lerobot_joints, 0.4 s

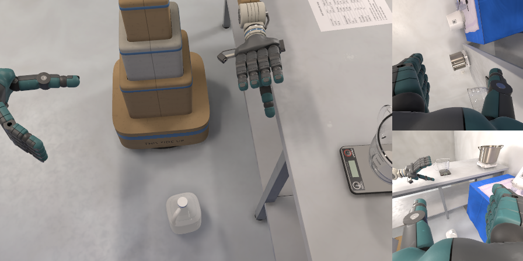R joints 36 31 60 100 -77 15, 680 -198 1106, 34 90 -27, 93 -36 -5, 156, tips 0 -96 181, 43 93 184, 14 93 184, -14 93 184, -43 93 184. L joints -4 15 101 12 -11 -15, 622 325 1023, 100 -2 -9, -8 30 -95, 156, tips 0 97 180, 43 -93 183, 14 -93 183, -14 -93 183, -43 -93 183. Torso joints 643. Camera 1162 98 1852, -48 4 -88, 9 100 -1
{"right_j1.pos": 35.8, "right_j2.pos": 30.6, "right_j3.pos": 60.1, "right_j4.pos": 99.7, "right_j5.pos": -76.9, "right_j6.pos": 15.3, "right_grip.pos": 100, "right_thumb_x.pos": 0.0, "right_thumb_y.pos": -95.8, "right_thumb_z.pos": 180.6, "right_index_x.pos": 42.7, "right_index_y.pos": 92.9, "right_index_z.pos": 183.7, "right_middle_x.pos": 14.2, "right_middle_y.pos": 92.9, "right_middle_z.pos": 183.7, "right_ring_x.pos": -14.2, "right_ring_y.pos": 92.9, "right_ring_z.pos": 183.7, "right_little_x.pos": -42.7, "right_little_y.pos": 92.9, "right_little_z.pos": 183.7, "left_j1.pos": -4.0, "left_j2.pos": 14.5, "left_j3.pos": 100.9, "left_j4.pos": 11.9, "left_j5.pos": -11.4, "left_j6.pos": -14.5, "left_grip.pos": 100, "left_thumb_x.pos": 0.0, "left_thumb_y.pos": 96.5, "left_thumb_z.pos": 180.3, "left_index_x.pos": 42.7, "left_index_y.pos": -93.3, "left_index_z.pos": 183.5, "left_middle_x.pos": 14.2, "left_middle_y.pos": -93.3, "left_middle_z.pos": 183.5, "left_ring_x.pos": -14.2, "left_ring_y.pos": -93.3, "left_ring_z.pos": 183.5, "left_little_x.pos": -42.7, "left_little_y.pos": -93.3, "left_little_z.pos": 183.5, "t1.pos": 642.8}

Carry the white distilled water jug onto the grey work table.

{"right_j1.pos": 35.8, "right_j2.pos": 30.6, "right_j3.pos": 60.1, "right_j4.pos": 99.8, "right_j5.pos": -76.9, "right_j6.pos": 15.2, "right_grip.pos": 100, "right_thumb_x.pos": 0.0, "right_thumb_y.pos": -95.8, "right_thumb_z.pos": 180.6, "right_index_x.pos": 42.7, "right_index_y.pos": 92.8, "right_index_z.pos": 183.7, "right_middle_x.pos": 14.2, "right_middle_y.pos": 92.8, "right_middle_z.pos": 183.7, "right_ring_x.pos": -14.2, "right_ring_y.pos": 92.8, "right_ring_z.pos": 183.7, "right_little_x.pos": -42.7, "right_little_y.pos": 92.8, "right_little_z.pos": 183.7, "left_j1.pos": -0.8, "left_j2.pos": 6.3, "left_j3.pos": 98.8, "left_j4.pos": 26.4, "left_j5.pos": -25.4, "left_j6.pos": -12.3, "left_grip.pos": 100, "left_thumb_x.pos": 0.0, "left_thumb_y.pos": 96.6, "left_thumb_z.pos": 180.2, "left_index_x.pos": 42.7, "left_index_y.pos": -93.4, "left_index_z.pos": 183.4, "left_middle_x.pos": 14.2, "left_middle_y.pos": -93.4, "left_middle_z.pos": 183.4, "left_ring_x.pos": -14.2, "left_ring_y.pos": -93.4, "left_ring_z.pos": 183.4, "left_little_x.pos": -42.7, "left_little_y.pos": -93.4, "left_little_z.pos": 183.4, "t1.pos": 642.8}
